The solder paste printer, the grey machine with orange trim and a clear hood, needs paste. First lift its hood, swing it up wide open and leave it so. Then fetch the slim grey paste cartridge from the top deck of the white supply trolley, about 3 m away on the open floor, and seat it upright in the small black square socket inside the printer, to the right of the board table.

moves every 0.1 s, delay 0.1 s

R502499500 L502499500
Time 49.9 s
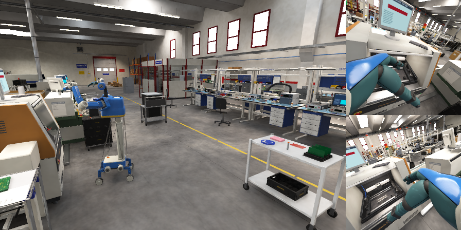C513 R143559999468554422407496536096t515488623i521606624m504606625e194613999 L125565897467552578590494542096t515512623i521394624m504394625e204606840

B498496505
B494485517
R502499501 L502498501 B489470533
B485458546
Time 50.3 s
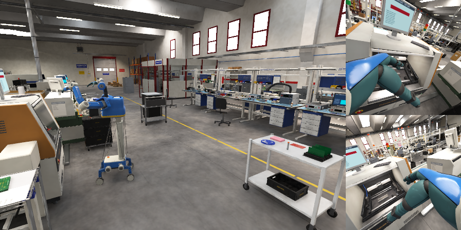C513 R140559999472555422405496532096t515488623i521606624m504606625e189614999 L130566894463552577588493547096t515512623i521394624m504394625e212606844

R502501515 B482450555
B482446559
B482448558
B484456550
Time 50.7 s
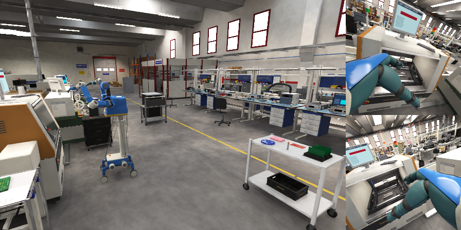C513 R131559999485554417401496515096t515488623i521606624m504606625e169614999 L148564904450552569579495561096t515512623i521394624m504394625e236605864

B488468537
B493481522
hold
hold
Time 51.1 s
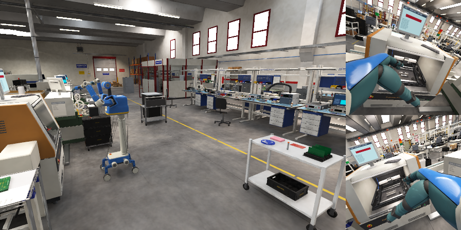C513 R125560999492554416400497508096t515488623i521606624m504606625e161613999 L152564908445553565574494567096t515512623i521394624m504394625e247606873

hold
hold
hold
hold
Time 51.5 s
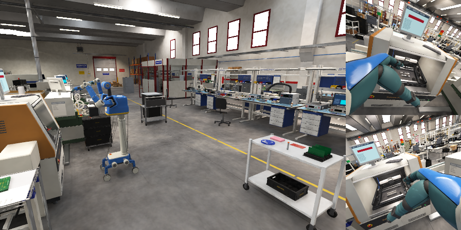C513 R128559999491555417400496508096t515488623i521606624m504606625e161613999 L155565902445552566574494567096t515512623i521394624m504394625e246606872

hold
hold
hold
hold
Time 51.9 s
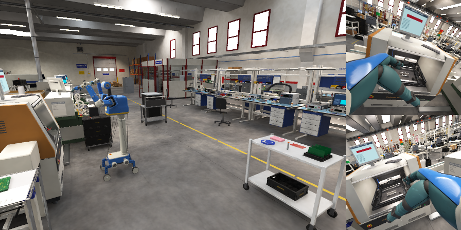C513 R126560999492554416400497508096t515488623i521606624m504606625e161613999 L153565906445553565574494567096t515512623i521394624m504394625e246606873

hold
R503499498 L503500498
R502503500e500505500 L502503500e499505500
R501509501e500510500 L501509501e499510500
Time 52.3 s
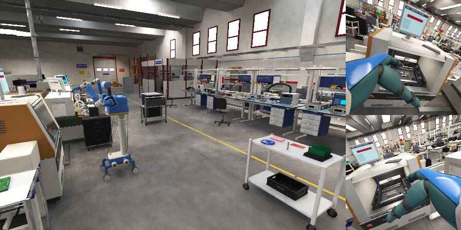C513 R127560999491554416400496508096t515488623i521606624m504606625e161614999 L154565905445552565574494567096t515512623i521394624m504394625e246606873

R501515501e500516500 L501515501e500517500
R501521500e500522500 L501521501e500522500
R502526500e500527500 L502526500e501526500
R502528500e499529500 L502528499e501527500
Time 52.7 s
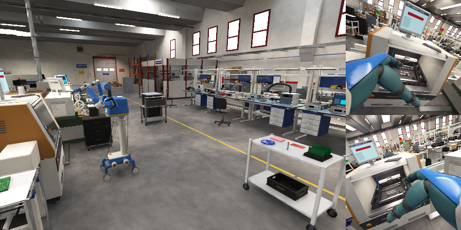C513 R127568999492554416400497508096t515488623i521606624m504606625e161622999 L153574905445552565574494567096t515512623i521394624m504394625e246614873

R502526500e499528500 L502527499e501527500
R502525500e500527500 L502526500e500526500
R502524500e500525500 L502523501e499525500
R502523500e500524500 L502522500e499524500
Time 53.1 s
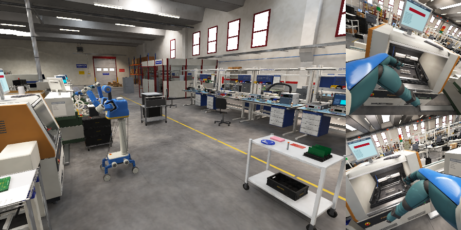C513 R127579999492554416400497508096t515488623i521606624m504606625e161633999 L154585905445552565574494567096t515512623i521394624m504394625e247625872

R502521500e500522500 L501521500e499523500
R501521500e500522500 L501522500e499523500
R501519500e500521500 L501520500e499521500
R501519500e500520500 L502519500e499520500
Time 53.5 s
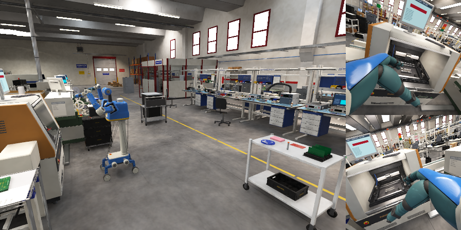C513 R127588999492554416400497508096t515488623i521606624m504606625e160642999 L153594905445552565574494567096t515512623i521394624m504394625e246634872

R502516500e500518500 L502516500e499518500
R502516501e500518500 L502516500e499518500
R502516501e500518500 L502516500e500518500
R502518500e500519500 L501518500e500519500
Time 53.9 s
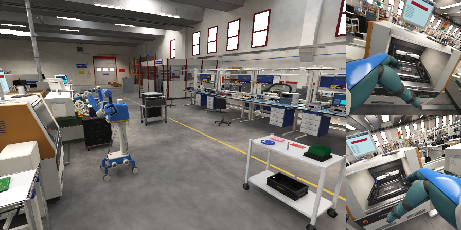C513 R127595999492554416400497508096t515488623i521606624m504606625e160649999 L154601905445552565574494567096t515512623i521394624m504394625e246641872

R502517500e500518500 L501517500e499519500
R501516500e500517500 L501516500e499518500
R501515500e500517500 L502515500e500517500
R501516500e500517500 L502517500e500518500
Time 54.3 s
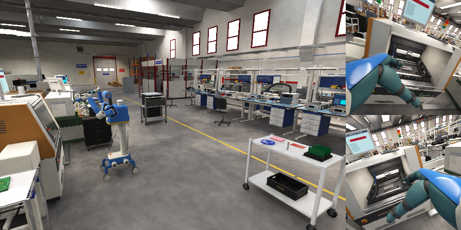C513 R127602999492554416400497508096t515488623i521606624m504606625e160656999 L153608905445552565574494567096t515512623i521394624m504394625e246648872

R502516500e500517500 L502516500e500518500
R502514500e501515500 L502514500e498516501
R502510500e502511500 L501510500e497513501
Le497507501
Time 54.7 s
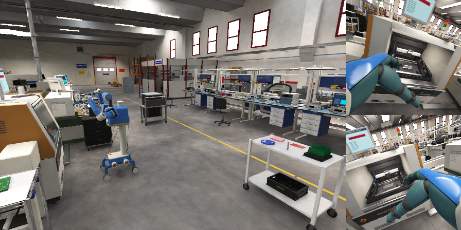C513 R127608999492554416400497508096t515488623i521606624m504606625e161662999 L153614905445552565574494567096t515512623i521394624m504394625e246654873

hold
hold
hold
hold
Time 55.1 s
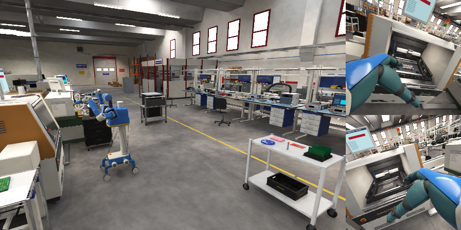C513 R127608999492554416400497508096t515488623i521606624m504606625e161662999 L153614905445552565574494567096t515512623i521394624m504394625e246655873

hold
R500500500
R498500500
R494500499499500499500
R487501498498501499500
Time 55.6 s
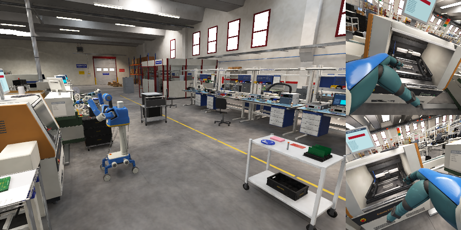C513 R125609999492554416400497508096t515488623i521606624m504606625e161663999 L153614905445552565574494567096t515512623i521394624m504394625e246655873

R480503497497502499500e493507496
R474506496496502498500e490510494
R468508495496502498500e491510494
R462512493496502498500e490510493
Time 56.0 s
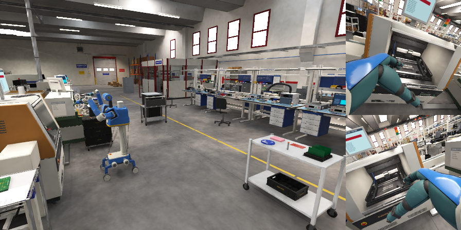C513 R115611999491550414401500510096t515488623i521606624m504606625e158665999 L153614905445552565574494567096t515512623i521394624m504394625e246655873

R456515491496503498500e489510492
R452518488496503497500e487512490
R449524485497504497500e484514487
R446528481498504498500e484514486 L502499500
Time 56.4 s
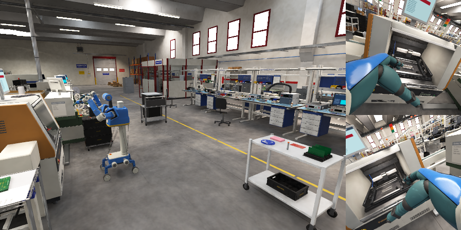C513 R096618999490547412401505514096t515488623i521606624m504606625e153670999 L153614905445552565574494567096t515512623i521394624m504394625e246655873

R444534476499503498500e483515484
R444538471500503499500e482513482
R445544466502503500500e481516479
R448548462504503501500
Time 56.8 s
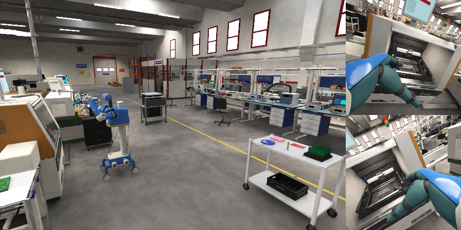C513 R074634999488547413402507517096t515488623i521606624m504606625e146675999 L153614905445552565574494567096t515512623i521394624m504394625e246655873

R451552457506501501500
R456555451508500502500e481511474
R461557447509499504500e481508473
R468558444511498506500e483508473
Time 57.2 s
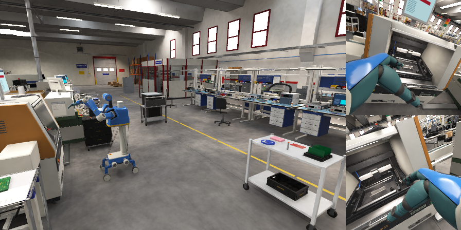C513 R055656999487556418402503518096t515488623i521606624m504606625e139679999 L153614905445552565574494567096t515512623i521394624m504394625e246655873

R475558443512497507500e482507470
R481557442514495508500e483507468
R487556442515493510500e485505469
R493554443515492511500e486503469
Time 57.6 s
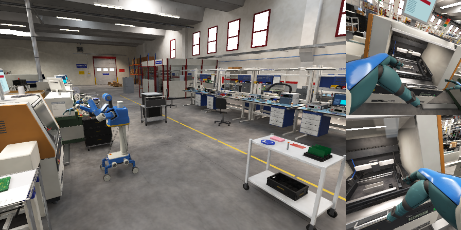C513 R047680996486568428401490510096t515488623i521606624m504606625e132682999 L153614905445552565574494567096t515512623i521394624m504394625e246655873

R498550446515491511500e488502470
R502547449515489512500e489501471
R505543453515488512500e490500471
R508540458514488512500e492500474
